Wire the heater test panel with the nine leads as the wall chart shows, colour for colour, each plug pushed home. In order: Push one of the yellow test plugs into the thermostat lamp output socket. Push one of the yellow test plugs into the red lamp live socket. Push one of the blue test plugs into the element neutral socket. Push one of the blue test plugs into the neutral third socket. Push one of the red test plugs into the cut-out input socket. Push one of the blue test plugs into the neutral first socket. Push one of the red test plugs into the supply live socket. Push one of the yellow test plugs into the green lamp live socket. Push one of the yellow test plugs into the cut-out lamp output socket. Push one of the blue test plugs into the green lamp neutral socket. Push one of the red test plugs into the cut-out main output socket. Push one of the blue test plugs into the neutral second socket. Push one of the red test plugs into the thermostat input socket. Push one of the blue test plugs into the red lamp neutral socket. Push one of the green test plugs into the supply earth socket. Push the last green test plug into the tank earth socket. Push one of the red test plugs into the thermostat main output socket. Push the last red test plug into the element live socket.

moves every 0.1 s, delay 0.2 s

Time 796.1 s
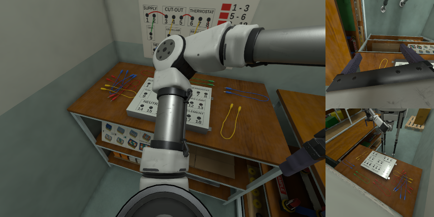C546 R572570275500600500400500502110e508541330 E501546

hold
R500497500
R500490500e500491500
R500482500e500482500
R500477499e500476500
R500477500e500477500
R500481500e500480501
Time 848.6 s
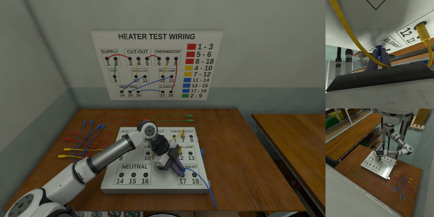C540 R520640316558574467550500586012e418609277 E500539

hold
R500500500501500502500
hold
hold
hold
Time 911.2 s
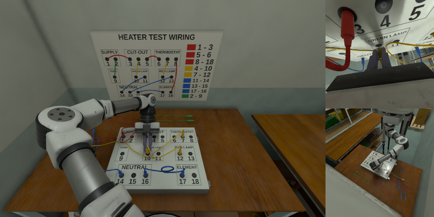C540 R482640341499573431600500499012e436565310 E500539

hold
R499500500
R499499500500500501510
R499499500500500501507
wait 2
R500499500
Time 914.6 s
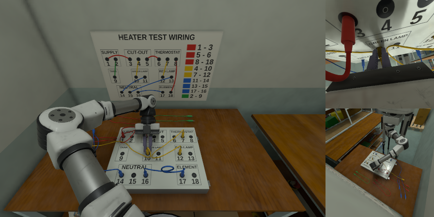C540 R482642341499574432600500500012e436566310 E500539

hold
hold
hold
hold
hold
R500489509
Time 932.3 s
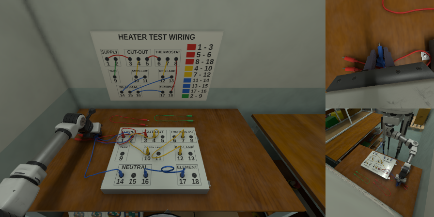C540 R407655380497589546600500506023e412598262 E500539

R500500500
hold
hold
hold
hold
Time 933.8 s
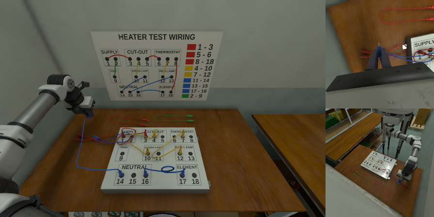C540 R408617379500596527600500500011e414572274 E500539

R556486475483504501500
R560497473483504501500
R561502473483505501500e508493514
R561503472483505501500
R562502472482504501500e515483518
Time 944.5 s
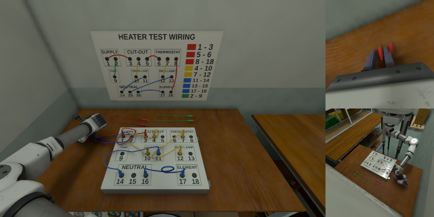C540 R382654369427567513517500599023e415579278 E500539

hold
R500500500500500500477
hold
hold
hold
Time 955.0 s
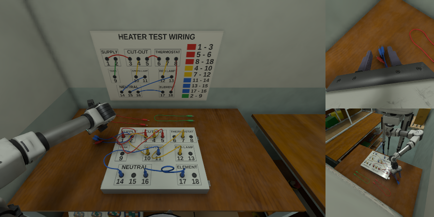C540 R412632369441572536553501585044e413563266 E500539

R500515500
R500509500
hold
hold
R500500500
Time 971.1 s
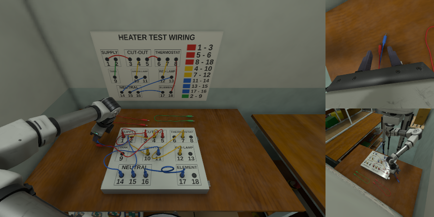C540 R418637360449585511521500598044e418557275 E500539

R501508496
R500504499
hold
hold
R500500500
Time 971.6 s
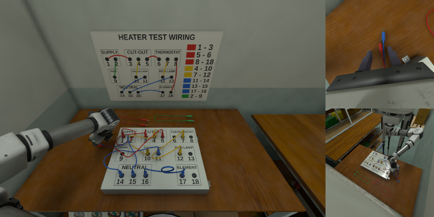C540 R419642357450584521538500592044e415557268 E500539

R499503501500500499477
R493516502498499497500
R487529504497499494500
R488530504497499493500
R493521502498499494500
R498511501
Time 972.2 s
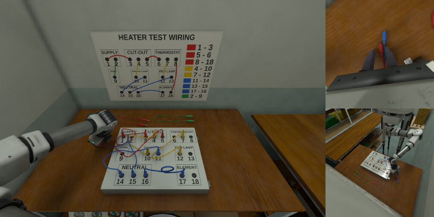C540 R416648358453587518537501593023e414562269 E500539

R499506501500499499479
R500503501
R501502502
hold
hold
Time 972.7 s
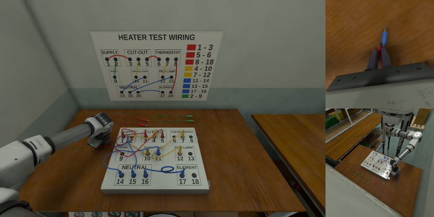C540 R414654359458589516536500593012e413566270 E500539

hold
hold
R500485500500501499500
R500466500500501498500
R500448500498503495500
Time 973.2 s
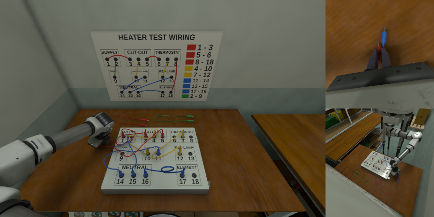C540 R414654359457589516536501593012e414566271 E500539

R501441500496505492500
R501436501495507490500e503480486
R502435501495508488500e501491490
R509437500494508487500e502492497
R519441501493509487500e505489506
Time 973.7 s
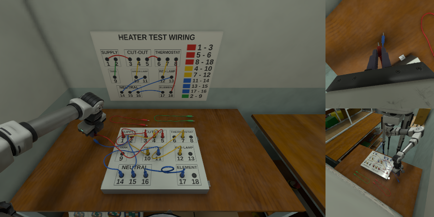C540 R415629359468594514542501591012e415555264 E500539

R538455503492509487500
R554472504491509487500
R564488505490509487500
R567497505490509487500
R567501504490509487500
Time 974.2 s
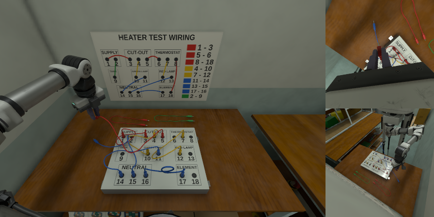C540 R429603360492600505555500583012e418551268 E500539

R567501504490510487500
R567501504489510487500
R568501504488509487500
R568501504488509488500e522506541
R567501504489509489500
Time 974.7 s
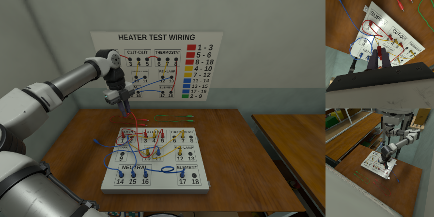C540 R463603363514598486569500572012e423554286 E500539

R567501504489509490500
R566503504488508490500
R562514504488508491500
R554528504489508491500
R538542503490507492500
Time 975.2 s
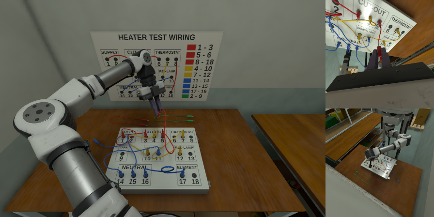C540 R498603365528589463580500561012e437558308 E500539

R520549501492506494500
R507550500494504496500
R502544501496502497500
R500533501
R500521501
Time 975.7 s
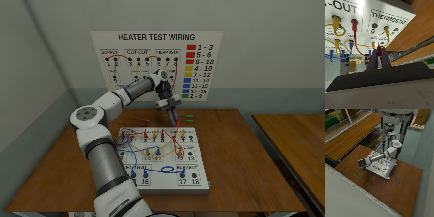C540 R515624365532577445586500550012e448575321 E500539

R500510500
hold
hold
hold
hold
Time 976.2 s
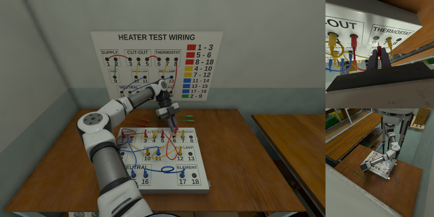C540 R515634366533576443587500550012e448581322 E500539

hold
hold
hold
hold
R499502499499501500500
R498504499
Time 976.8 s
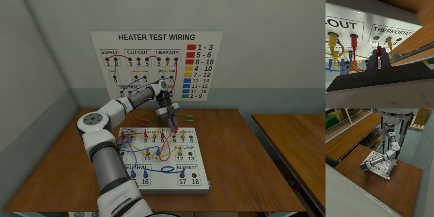C540 R515634366533576444587500550012e448581322 E500539

R497505500498500499500
R497505500
R499505500
R500505500
R500505500
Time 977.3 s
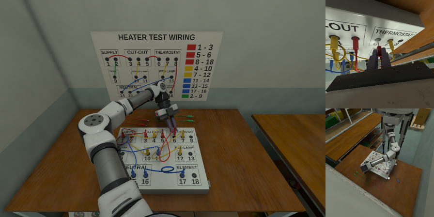C540 R514636365533574442587500550012e448582322 E500539

R500505500
R500505500
R500505500
R500506500
hold
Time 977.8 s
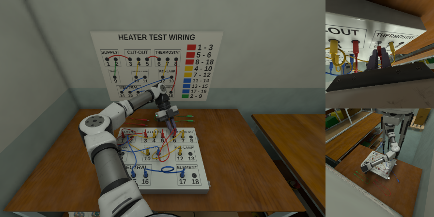C540 R514638365533574442587500550012e448584322 E500539

hold
hold
R499502501499500500500
R499501501497500500500
R499502501
R500504501
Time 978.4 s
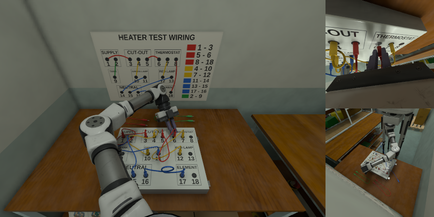C540 R514639366534573441587500550012e449584323 E500539

R499507501
R499508501
R499508501
R500510500
R500511500
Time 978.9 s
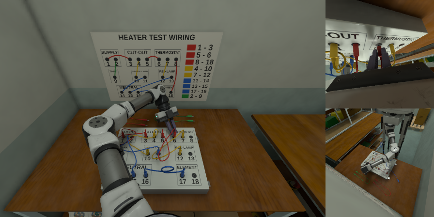C540 R514640366534572439587501550012e450586324 E500539

R500512500
R500511500
R500513500
R500514500
hold
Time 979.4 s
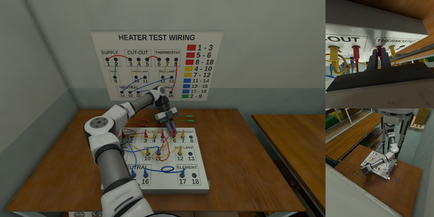C540 R514641366534571439587501550012e450587324 E500539

R500510500501500501500
hold
hold
R500506499
R500502499501500501517
R500501499
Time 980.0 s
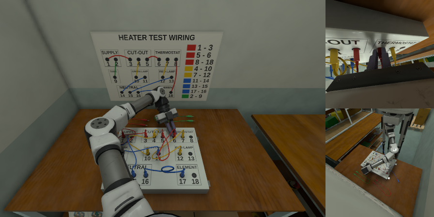C540 R514643366535571439587501550012e451588324 E500539

hold
hold
R500500500
hold
hold
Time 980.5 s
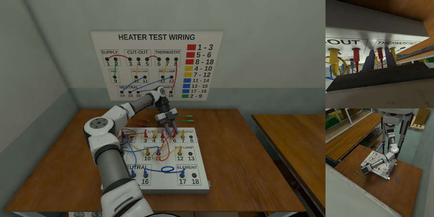C540 R514643366534572439587501550029e450587323 E500539

hold
R495489508500500501500
R491476515
R490458517503499503500
R491447513508497505500
R484441506513496508500
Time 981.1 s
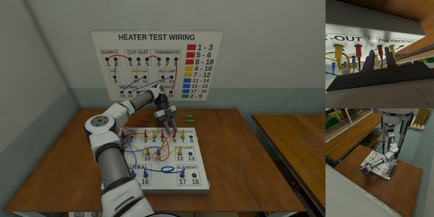C540 R512638369533572439587502550029e451584324 E500539

R475445500516495510515
R457461495518494513500
R442479493519493514500
R433492493520493515500
R431497493520493516500
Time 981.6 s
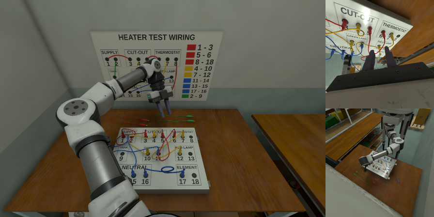C540 R501612372525588460583502556029e443563315 E500539

R431500492520493517500e468484447
R432500491520492517500e469496448
R432500492520492518500e474498449
R431499492519492519500e477505452
R431498492518493520500e481506453
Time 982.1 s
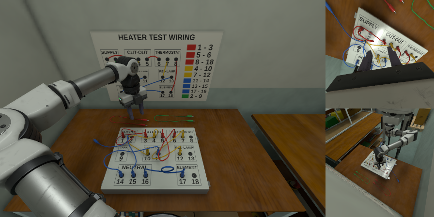C540 R466610367500600497574502568044e425553288 E500539

R432500491518493520500e485503454
R433505492517493520500
R437512492516493519500
R449528493514493517500
R465541495512494516500
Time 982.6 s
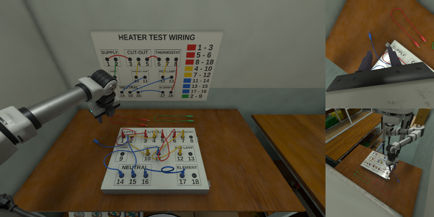C540 R430610363465590527564501577044e416554264 E500539

R483545498509495513500
R494541500507496511500
R500533500505498508500
R501525500503499505500e500509511
R500516500e501501507
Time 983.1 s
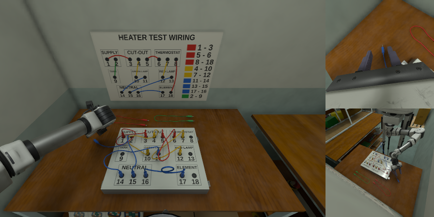C540 R414628361441571539555501583044e412563259 E500539

R500509500e501501505
Re500501501
hold
R500501500
hold
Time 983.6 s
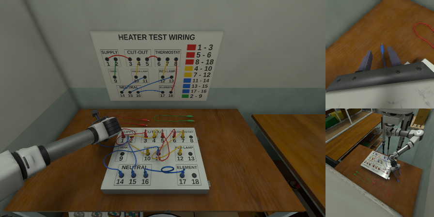C540 R415635361438567540555501584044e412565262 E500539

R499502501501500500476
R495509503501501500500
R490520507501503500500
R485535511501505500500
R482544512500505500500e497526504
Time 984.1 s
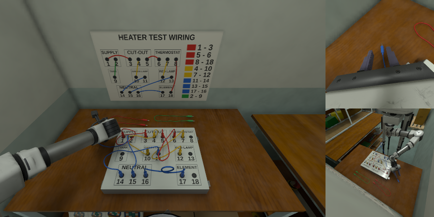C540 R413638362438567541556500583030e412566262 E500539

R486537509500504500500e498520503
R493523506500503500500e499513502
R498512502e500507502
R499506501500501500500
hold
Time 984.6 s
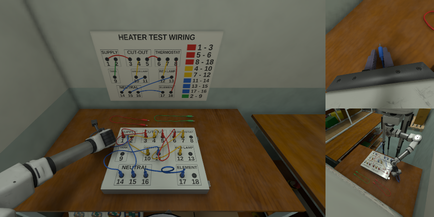C540 R407655366441567546561500579020e411577263 E500539

hold
hold
R500501500500500500480
hold
hold
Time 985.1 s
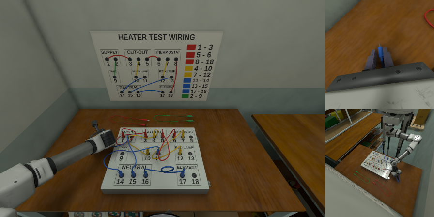C540 R407655367441567546562500579020e411577263 E500539

hold
hold
hold
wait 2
R501484501
R501465501500502499500
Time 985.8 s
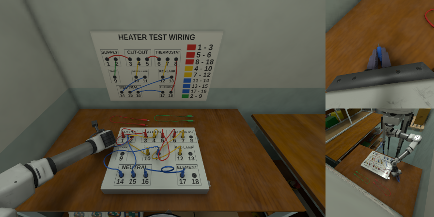C540 R407655366441567546561500579012e411577264 E500539

R500448501497506495500
R500440500493511492500e507448479
R501435501491514491500e509450478
R502433501490516490500e507467479
R508434500489517490500e503487484
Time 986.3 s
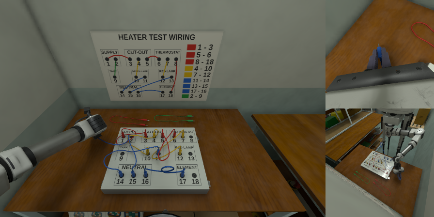C540 R407633367451574547569500572012e412563258 E500539

R517438498488518490500e502493493
R534452494486518491500e504490503
R551468491485519492500e502496512
R562485488484519492500e500505520
R566496487483520493500e501504526
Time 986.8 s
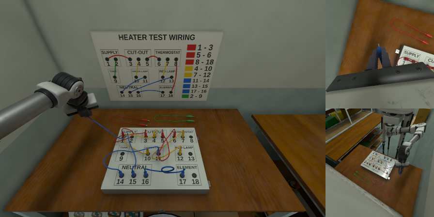C540 R417604365478589540588500548012e415553252 E500539

R567501486482520494500
R569502486481520495500
R569503486481520497500
R568502486481520498500
R567502485481520500500
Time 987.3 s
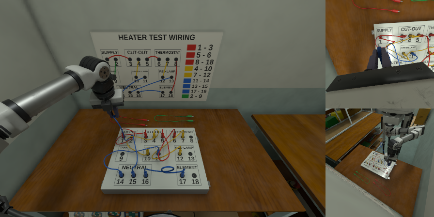C540 R451602358498599515599500515012e416552264 E500539

R567502485481520501500
R567502486481520502500
R567501486482519503500
R567501485483519504500
R566500485483518505500
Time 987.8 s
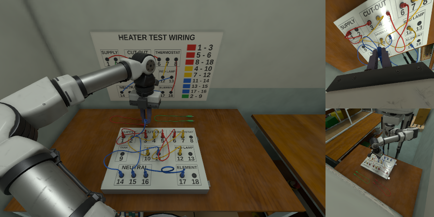C540 R486603351496598482598500479012e428548289 E500539

R566501485484518506500
R565504486485517507500
R561516487487517508500e563508544
R553529488488516508500e562515539
R536543492489514507500
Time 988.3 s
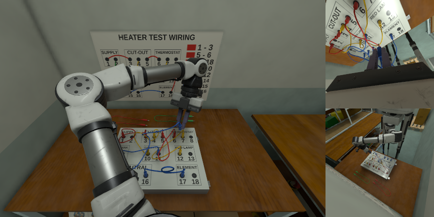C540 R520604344476588459586500449012e454547317 E500539

R519550496491512506500e538523522
R506551499494509505500e528517514
R502544500497506504500e518514509
R500533500499503502500
R500521500
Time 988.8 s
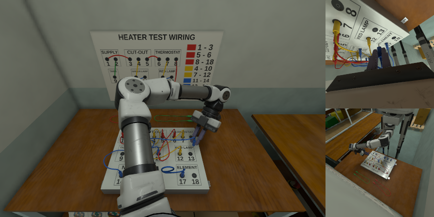C540 R533627341456576453573500431012e478557332 E500539

R500510500
R500503500500500499500
hold
R500499500500500500500
hold
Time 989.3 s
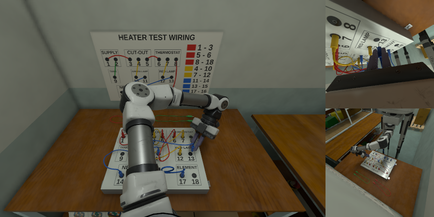C540 R533635341455576453571500430012e480562334 E500539

hold
R499501500
R498503500500500501500
R496505500501500502500
R497505500501500502500
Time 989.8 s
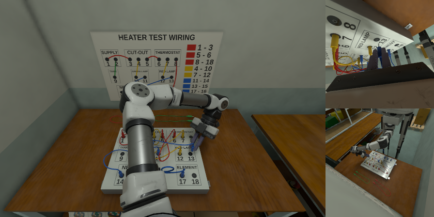C540 R532635341454576453571500430012e480562334 E500539

R498505500
R500505500
R500505500e503498500
R500505500e506494500
R500505500e505492499
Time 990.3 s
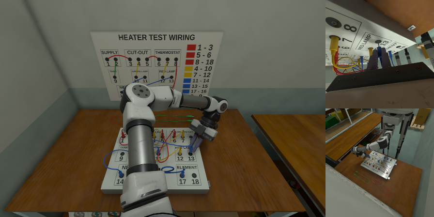C540 R531637341453575454571502430012e480563334 E500539

R500506500e505496500
R500506500
R500507500
R500507500
R500507500
